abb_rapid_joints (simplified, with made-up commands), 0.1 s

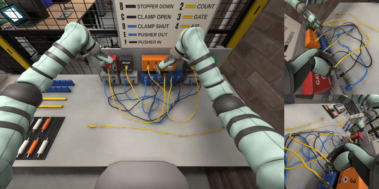R joints 63 26 -17 79 112 -129 0, 553 -118 177, 4 -16 -99, 6 99 -15, 6, tips 13 29 104, 20 47 105, 5 49 105. L joints 70 44 -35 72 119 -106 -13, 584 181 181, 3 16 -99, -15 98 16, 6, tips 13 -30 105, 20 -48 105, 6 -50 106. Torso joints 253. Base. Head 0 45. Camera 135 0 552, 62 0 -79, 0 -100 0
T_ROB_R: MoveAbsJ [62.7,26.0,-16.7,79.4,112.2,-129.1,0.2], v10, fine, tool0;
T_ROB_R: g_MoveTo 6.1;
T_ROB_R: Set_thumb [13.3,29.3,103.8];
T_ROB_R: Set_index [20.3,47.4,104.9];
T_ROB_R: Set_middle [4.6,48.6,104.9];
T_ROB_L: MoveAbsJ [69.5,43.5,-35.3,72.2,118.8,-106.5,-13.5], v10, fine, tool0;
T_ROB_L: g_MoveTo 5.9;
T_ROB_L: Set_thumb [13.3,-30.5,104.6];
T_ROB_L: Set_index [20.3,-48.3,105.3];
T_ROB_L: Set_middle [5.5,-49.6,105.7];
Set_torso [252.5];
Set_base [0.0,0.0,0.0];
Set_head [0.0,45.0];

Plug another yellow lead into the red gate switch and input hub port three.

T_ROB_R: MoveAbsJ [64.8,24.7,-15.9,74.0,110.8,-128.9,-5.1], v300, fine, tool0;
T_ROB_R: g_MoveTo 0.0;
T_ROB_R: Set_thumb [15.0,45.8,97.5];
T_ROB_R: Set_index [18.6,39.4,101.7];
T_ROB_R: Set_middle [4.7,40.7,101.4];
T_ROB_L: MoveAbsJ [70.8,41.6,-35.3,67.8,120.5,-108.7,-18.7], v200, fine, tool0;
T_ROB_L: g_MoveTo 0.0;
T_ROB_L: Set_thumb [14.8,-50.6,96.6];
T_ROB_L: Set_index [18.3,-38.9,101.8];
T_ROB_L: Set_middle [4.7,-39.1,100.8];
Set_base [0.1,0.0,0.0];
